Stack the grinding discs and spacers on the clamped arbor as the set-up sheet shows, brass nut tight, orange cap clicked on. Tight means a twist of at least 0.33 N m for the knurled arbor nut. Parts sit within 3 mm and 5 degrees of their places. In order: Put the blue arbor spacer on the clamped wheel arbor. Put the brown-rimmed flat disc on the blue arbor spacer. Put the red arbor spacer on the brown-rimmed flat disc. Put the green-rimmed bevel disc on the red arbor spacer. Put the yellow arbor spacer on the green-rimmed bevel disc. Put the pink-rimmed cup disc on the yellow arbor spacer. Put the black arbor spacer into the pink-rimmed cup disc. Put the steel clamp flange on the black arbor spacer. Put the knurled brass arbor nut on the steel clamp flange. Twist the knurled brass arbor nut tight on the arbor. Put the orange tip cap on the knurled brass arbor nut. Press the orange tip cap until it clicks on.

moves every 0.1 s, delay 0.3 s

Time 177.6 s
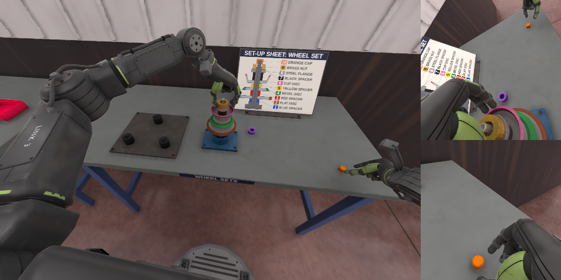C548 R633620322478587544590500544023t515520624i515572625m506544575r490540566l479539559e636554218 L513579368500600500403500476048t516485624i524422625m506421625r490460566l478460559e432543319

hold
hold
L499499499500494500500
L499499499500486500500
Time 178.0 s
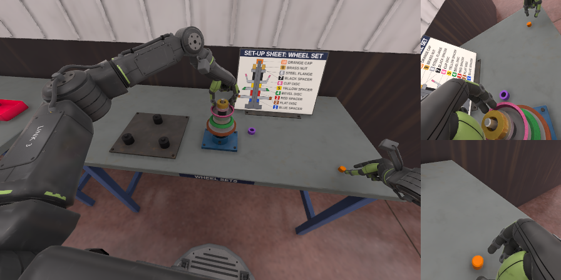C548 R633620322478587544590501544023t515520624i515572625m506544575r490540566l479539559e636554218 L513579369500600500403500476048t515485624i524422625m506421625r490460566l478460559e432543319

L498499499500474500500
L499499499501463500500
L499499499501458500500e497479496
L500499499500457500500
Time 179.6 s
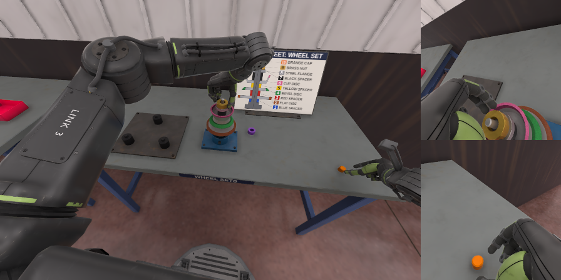C548 R633620322478587544590501544023t515520624i515572625m506544575r490540566l479539559e635554219 L513579369500600500575500434040t515481624i524426625m506425625r490460566l478460559e463529316

L499500498499520500500t503478494i498509497m500507496r500500497l501500498
L499500499499529500500t503467488i497515495m500513494e474495503
L499500499500534500500i498517495r500500497l501499497
L498499499500535500500t501467489i498519495m500516495r500500497
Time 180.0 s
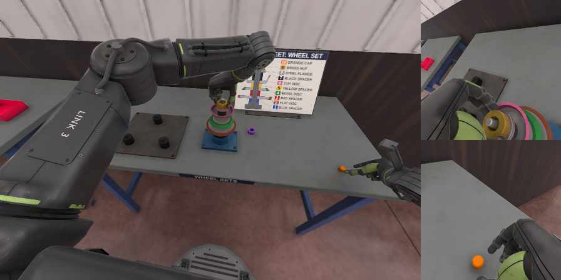C548 R633620322478587544590501544023t515520624i515572625m506544575r490540566l479539559e635554218 L513579369500600500573500432035t516479625i524428626m506429626r490460565l478460559e464529316

R500501503 L499499500499534499500t500468489l500500498e468499501
R501506507 L499500500499534499500i498520495r500500497l500500498
R502512511 L499500499500534500500
R502515513 L499500499500534500500t499467488i498518495r500500497l500499498
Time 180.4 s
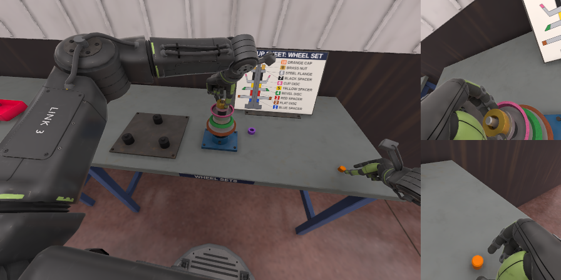C548 R633620322478587544590500544023t515520624i515572625m506544575r490540566l479539559e636554219 L513579369499600500532500405033t518477624i524428625m506429625r490459562l479460556e450528318

R501515510 L500500499500534499500e474508498
R499513505 L499500498499534499500t498467488r500499498l500499498
R498509502 L499499498500528500500
R499505501 L500500498500520500500
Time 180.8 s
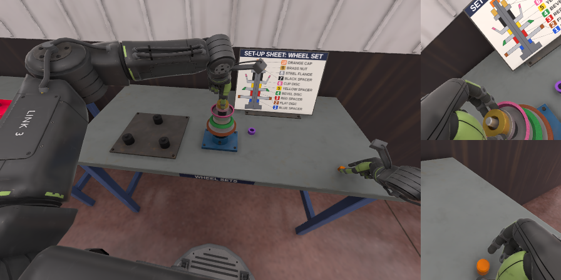C548 R634626328477587544590501545023t515520624i515572625m506544575r490540566l479539559e636558225 L513579369500600500476500403032t518477624i524429625m505430625r490460558l478459553e435530317

R499502499 L501499498500512500500t494468488r499499499l500500499
Rt500501500
Lt492468488r499499499
R500500499
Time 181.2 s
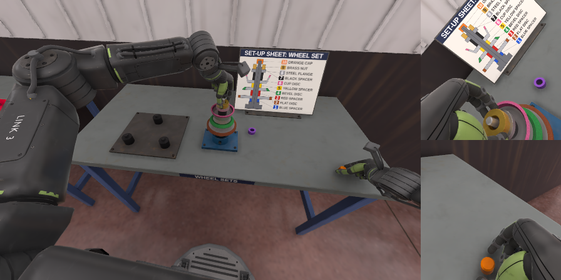C548 R634629328478587544590501544023t515520624i515572625m506544575r490540566l479539559e636559226 L513579369500600500449500414032t521477624i524429625m504430625r490459557l478458552e431533316

Ri499501500
Rt500505500i500497500m500500499 L500500498499505500500t491468488r500499499
Rt500509499i501492499m500500497r500500498l500501498 L500500498499511500500
Rt500511498i501489498r500500497l501500497 L500500498500516500500t490468488
Rt499505499i500494499m500500497l501500497 L500499497500519500500
Rt499493501i499507501m500500502r500500502l500500502 L501499497499521500500t489468488m502514495
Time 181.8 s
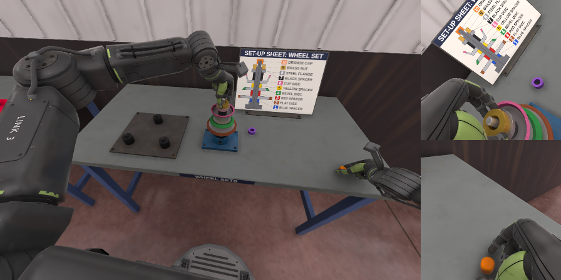C548 R635629329478587544590500544020t516523624i515572625m507544574r490540566l479539559e636559226 L513579369500600500444500417032t521477624i524429625m504430625r490457556l478458551e430534317

Rt499490502i499510502r500500502l500500502 L501499497499522500500e500508501
Rt498489502i499510502 L501499497499520500500t488468488i498519495
Rt498492501i499508501r500500501l500500501 L501499496499516500500
Rt498494500 L499499499500510500500
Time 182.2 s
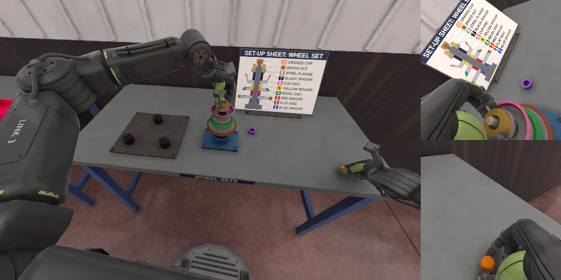C548 R635629328478587544590501544011t516528623i516565624m507544571r490540564l479539557e636559226 L513579369500600500427500432032t520477624i524428625m504431625r490457556l478458551e428537317

Lt490468488i498514496m501517494
Rt498498500i499503500 L498499501500502500500
Ri499502500
Rt498500500 Lt490465486i497515496m501518493
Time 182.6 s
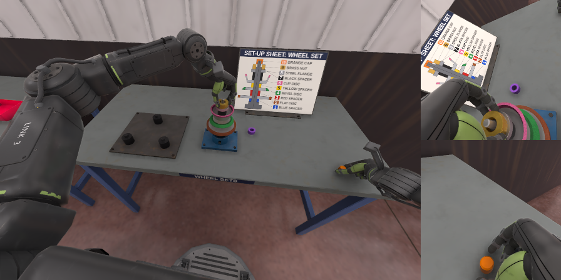C548 R634629329478587544590500544026t516518625i515574626m507544574r490540566l479539559e635559226 L513578369500600500414500449031t518477624i525432625m505428625r490457556l478458551e429539318

Rt498501500i499501500 L498499501500506500500t491460482i497518494m500521491
Rt499502500 L498499501500511500500
Ri500499500 L498499501500515500500
Rt499503500 L498499501500518500500t490460482m501522491
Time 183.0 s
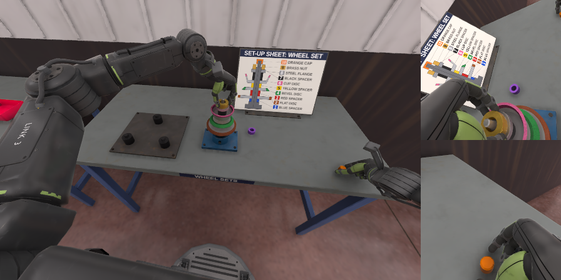C548 R634629329478587544590500544027t515517625i515575626m507544574r490540566l479539559e635559227 L514578369500600500412500452031t518476624i525432625m505428625r490457556l478458551e429540318

Rt499503499 L496499503500519500500i497515495
Rt499503499i500498499 L496499506500518500500
Rt499503499 L496499506501517501500
Ri500498500 L496499506501514501500
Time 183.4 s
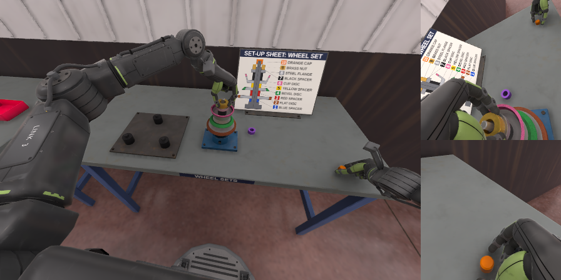C548 R634629329477587544590500544025t515519625i515575626m507544574r490540566l479539559e635560227 L514579368501600499404500473027t518475624i524437624m505428625r490457556l478458551e431543319

L497498508501509500500t501462483i498513495m500520492
L497498508
hold
Lt493470486i498514495m498520492
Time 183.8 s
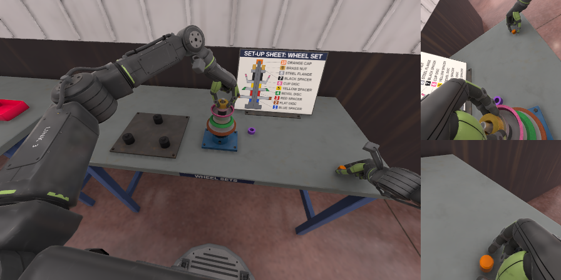C548 R634629329478587544590500544022t515521624i515573625m507544574r490540566l479539559e635560228 L514579368500600499400500492024t520473623i523438624m506429625r490457556l478458551e435545320

Lt494475489i498512496m499517493
Rt500500501 Lt496489497i499505499m500507498
Lt500501500i500499500m501499500
Lt499503500i500497500m500497500
Lt498504500i500496500m500495500
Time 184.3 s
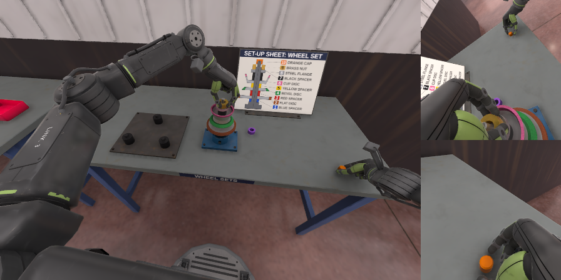C548 R634629329478587544590500544022t515521624i515573625m507544574r490540566l479539559e635560227 L514579368500600500400500495018t527467622i524438623m506430625r490457556l478458551e436545320

L497499504t492514501i500488500m500489499r500501504l500501502
Lt489517502i499486501m500490500l501502505
Rt499499500 Lt487516501i499486500m499497500r500502507l500501504
Lt491505501i499496501m499503501
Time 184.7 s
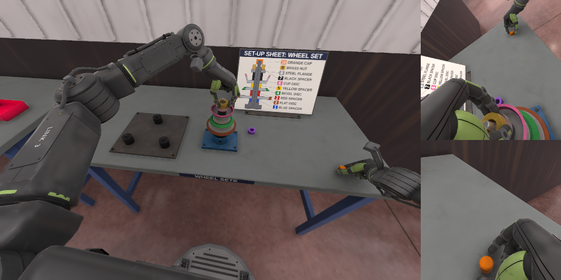C548 R634629329478587544590501544022t515522625i515573625m507544574r490540566l479539559e635559227 L513578368500600500400500494027t530471622i525433624m507426625r490457556l478458551e436545320

L499499498500495500500t496499500i500502500r500499503l500500502e495495499
L499499499500489500500t499496500m500502500r500500502
L498499499500478500500i500502500r500500502
Rt499499500 L498500499500467500500l501500502
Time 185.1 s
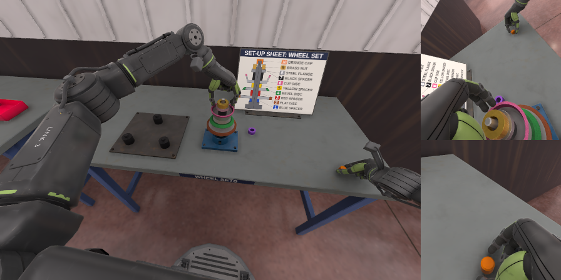C548 R634629329477587544590501544022t515521625i515573625m507544574r490540566l479539559e635559226 L513579369500600500400500493053t515488624i524419625m506421625r490459563l478460556e435544319

L499499499500460500500r500500502
L500499499500458500500r500501501e494477495
Rt499498500 L500498499501460500500l500501501
L499498499501462500500
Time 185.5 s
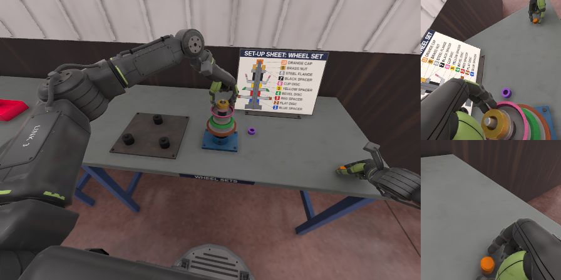C548 R634630328478587544590501544022t515521625i515573625m507544574r490540566l479539559e636559226 L513579369500600500407500463048t515485624i524422625m506422625r490459565l478460557e430542318

L499499500500469499500
L499499500500479499500
L499499500500489500500
hold
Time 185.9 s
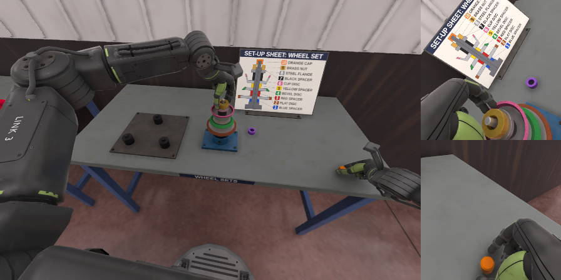C548 R634629329478587544590500544022t515521624i515573625m507544574r490540566l479539559e635559226 L513579369499600500444500417048t515485624i524422625m506422625r490460566l478461559e430533317

L499499499
Rt498498500i499501500
Lt500498500i500502500m500502500
Lt500488500i500512500m500512500
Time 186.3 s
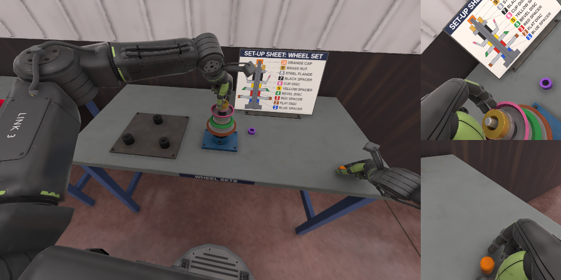C548 R634629329478587544590500544022t515521624i515572625m507544574r490540566l479539559e635559226 L513579369500600500462500408048t515485624i524422625m506422625r490460566l478461559e432531317

hold
Lt500489500i500512500m500512500
Ri500501500 Lt500491498i499505499m500505498
Lt502474492i498512496m500512494r500500498l501499498
Lt504459484i497519493m499519491r500500497
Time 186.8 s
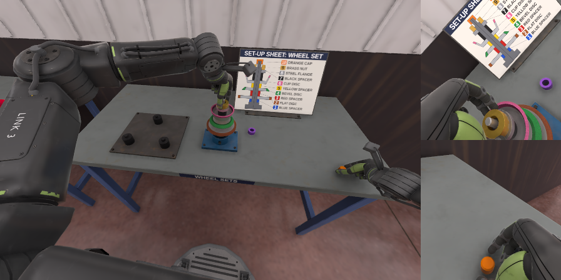C548 R634629329478587544590500544022t515521624i515573625m507544574r490540566l479539559e635559226 L513579369500600500462500408036t515479625i524428626m506428626r490460566l478461559e432531317

Lt505459483i497521493m499520491r500500497l501499497
L499500499t505458482i497524493m499523491r500500497
L499500499500503500500r500500497l500500498
L499500499500506500500r500500497l500500498
L499500499500510500500i497524492r500500497l500500498
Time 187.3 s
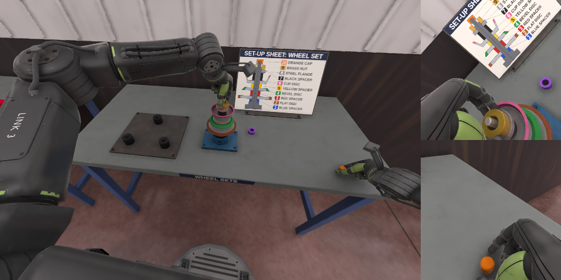C548 R634629329478587544590501544023t515521624i515573625m507544574r490540566l479539559e635559226 L513579369500600500462500408033t515477624i524429625m506429625r490460563l479460557e432531317

L499500499500513500500
L499500499500514499500r500499497l500499498e496503500
L499500499499514499500
L500500498500510500500
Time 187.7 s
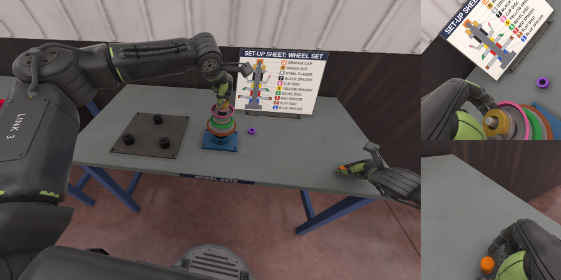C548 R634629329478587544590501544023t515521624i515573625m507544574r490540566l479539559e636559226 L513579369499600500452500412033t518477624i523428626m506430625r490460560l479460554e430533317

L500500497500505500500t496459482m500519492r500499499l500499498
hold
hold
Rt498499500 L500500498500506500500t494459483r500499499
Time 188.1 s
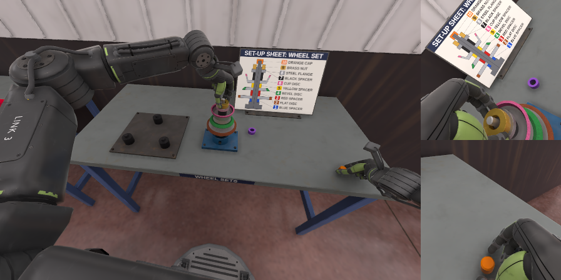C548 R635629328478587544590501544023t515521624i515573625m507544574r490540566l479539559e636559226 L513579369500600500439500421032t522477624i523428626m505432625r490459557l478459552e429533316

L500500498500510500500
L500500498500511500500t493460482r499498499
L501500498500510500500
L501500497500507500500
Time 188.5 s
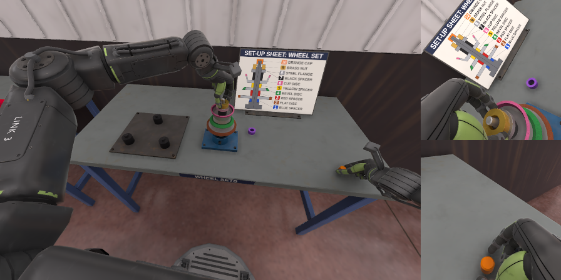C548 R634629328478587544590501544023t515521624i515573625m507544574r490540566l479539559e636559226 L513579369500600500436500423031t522476624i523428626m504431625r490458556l478458551e429534316

Lt491459482i498525492
hold
hold
Rt499511500i500489500 Lt496479494i499513497m501510496
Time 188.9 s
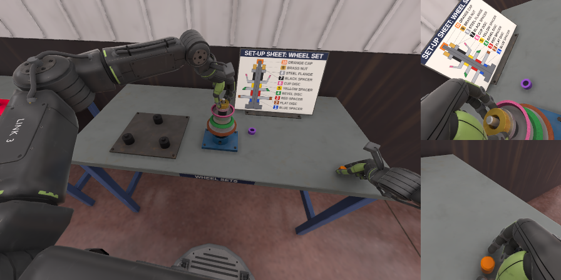C548 R635629328478587544590500544023t515521624i515573625m507544574r490540566l479539559e636559226 L513579369500600501428500431031t522476624i523428626m503432625r490457556l478458551e428535316

R500500499t500511500 Lt501500500i499500500m500501500
R501501499t500503500i500498500 Lt500502500i499498500m500498500
Rt500504499i501496499m500500498r500501498l500500499 L501499497499502500500t500504500i499496500m500496500
Rt499504499i500497499m500500497l500500498 Lt498508500i500492500m501492500r500501502l500501501
R499499499m500500497r500500497l500500497 L499499499t497504500i501497500m501497500
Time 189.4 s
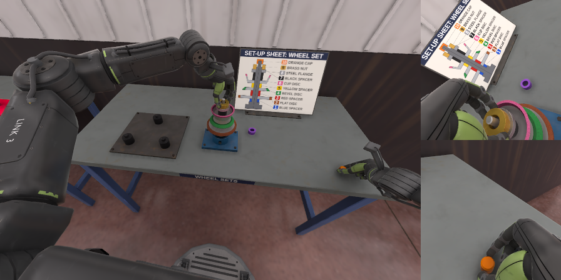C548 R635629328478587544590500544011t516528625i515564625m507544574r490540566l479539559e636559226 L513579369500600501427500431035t522478624i523426626m502430625r490457556l478458551e428536316

R498495499m500500498r500500497 L494497504t496507500i501495500m503492500r500502506l501502505
R497489500 L488495510t496504500i500499500m503495500r500501504l501501504
R491479503501499499500 L482492512500498499500t497503500r501503504l500500504
R484472505501497499500 L478490511500496498500t498500500r501502504l501501504
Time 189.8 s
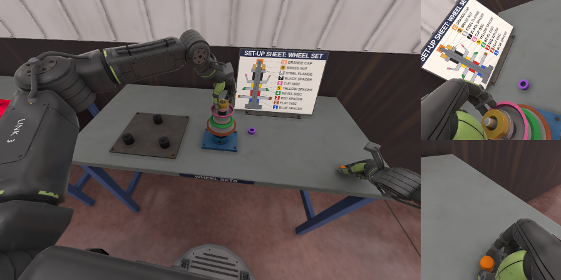C548 R635629328478587544590501544009t515530624i515563625m507544571r490540563l478539557e635559226 L512579370500600500426500432047t519484624i524421626m504424626r490458558l478460552e428536317

R473467508500496500500t501502500m500500499l501501500 L478489502499491495500t498500500r500501503l501501504
R465465511500494500500e500495510 L481490493499486493500e478494491
R459467512500493500500 L485491488499484493500r500499501
R458470513500492500500 L488493486498483493500r500499501
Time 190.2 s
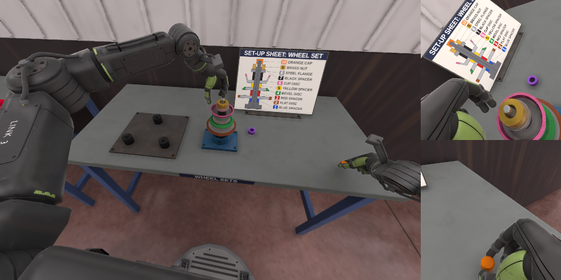C548 R630620330477587544588500547009t515530624i515563625m507544570r490541562l478539556e635558225 L505576374502600499430501429052t516487624i523420626m506420626r491461564l479461557e425536316

R457473514500492500500 L490493486498483492500r500499501
R457473514500491500500 L490491488498483492500
R456474514500491500500t501503499 L489490490498483492500
R455475515500491500500 L489490490498483492500
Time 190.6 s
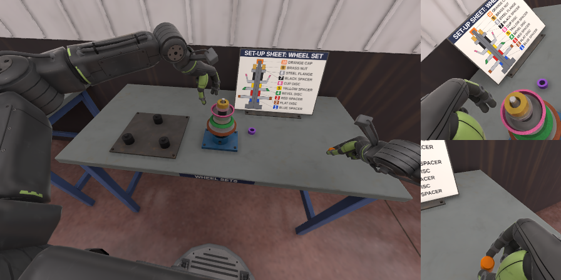C548 R613607336472587541583500556009t515530624i515563625m507544570r490541562l479540556e636557231 L500572369514599499450506414052t515487624i523420626m506420626r490460565l479461559e416534312

R455476515500490500500 L489490491498483492500
R454476514500490500500 L489489492498483493500e491494493
R454476514500490500500 L490488492498483493500e493494494
R455477515500490500500e486493535 L490488492498483492500e493495494
